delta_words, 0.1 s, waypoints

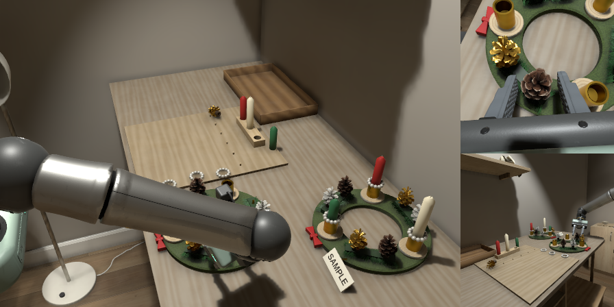R -26 621 572, -33 72 61, 79 -14 60, 47. Camera 1572, -1 57 82, 100 1 0

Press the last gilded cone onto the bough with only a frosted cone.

R right 1 up 45 near 5 tipaway 0 open 5
